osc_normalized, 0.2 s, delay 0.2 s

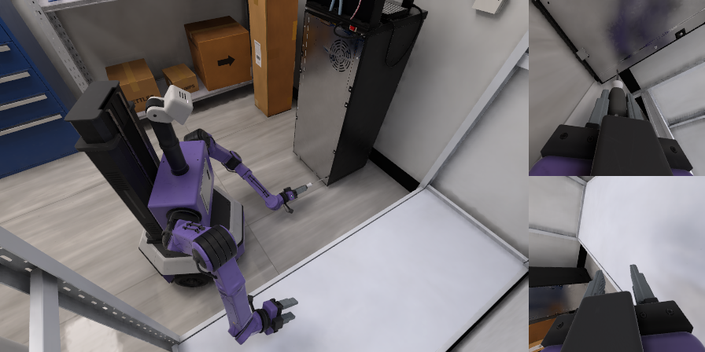R 440 -445 304, 81 31 -50, -21 -64 -74, 47. L 605 244 109, 88 47 -5, 35 -59 73, 30. Base. Camera 354 -671 1312, 2 65 -76, 100 -6 -3

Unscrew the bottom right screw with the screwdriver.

[0.000, 0.000, 0.000, 0.000, 0.000, 0.000, 0.00, -0.003, -0.002, 0.002, -0.568, -0.289, 0.038, 0.58, 0.000, 0.000, 0.000]
